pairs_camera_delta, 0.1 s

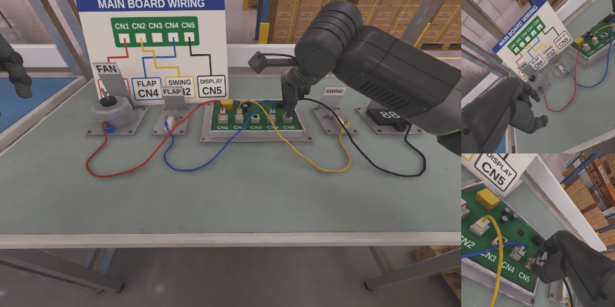R 154 -116 483, 14 66 74, 0 -74 67, 3, tips 15 35 123, 16 60 125, 7 45 63, -10 43 56, -22 42 51. L -274 -67 217, 0 69 72, 0 72 -69, 19, tips 15 -23 124, 15 -71 125, 6 -43 74, -10 -41 66, -22 -39 60. Base. Head 0 25. Camera 324, 0 -69 -72

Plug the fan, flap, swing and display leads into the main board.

R: position x=+2 y=+10 z=+9 rotation rx=-0.7 ry=+0.2 rz=-0.1 grip=-3 thumb thumb_x=+5 thumb_y=+33 thumb_z=-16 index index_x=+7 index_y=-35 index_z=-19 middle middle_x=+0 middle_y=+0 middle_z=+0 ring ring_x=+0 ring_y=+0 ring_z=+0 little little_x=+0 little_y=-1 little_z=+0 | L: position x=+0 y=+0 z=+0 grip=-1 thumb thumb_x=+0 thumb_y=+0 thumb_z=+0 index index_x=+0 index_y=+0 index_z=+0 middle middle_x=+0 middle_y=+0 middle_z=+0 ring ring_x=+0 ring_y=+0 ring_z=+0 little little_x=+0 little_y=+0 little_z=+0 | head pan=+0.0 tilt=-0.1
